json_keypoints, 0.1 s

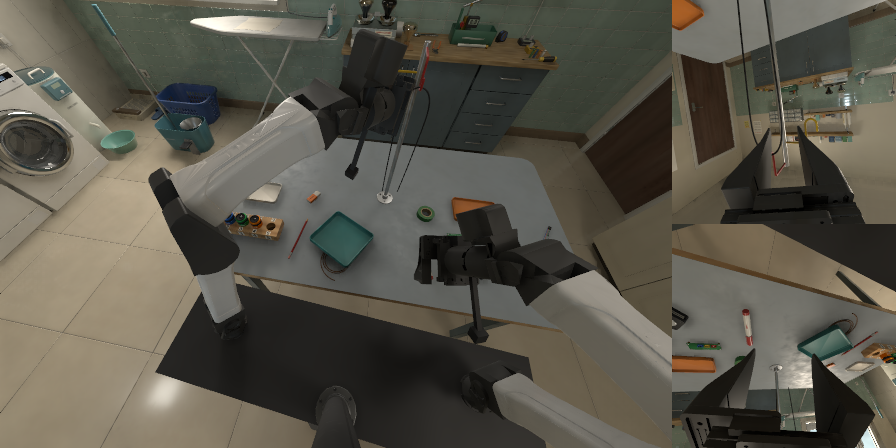R 260 -162 176, 39 26 -88, -28 95 16, 75. L 511 15 399, 90 -28 -33, 30 95 2, 35. Camera 23 17 694, 54 13 -83, 24 -97 0
{"right": {"points": [213.4, -193.1, 281.6, 273.5, -206.7, 168.2, 246.8, -116.7, 183.2]}, "left": {"points": [402.2, 48.2, 438.2, 518.9, 41.4, 399.6, 502.5, -11.1, 398.3]}}

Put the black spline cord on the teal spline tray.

{"left": {"points": [413.3, 41.9, 435.7, 529.7, 33.4, 397.5, 514.1, -16.2, 396.5]}}
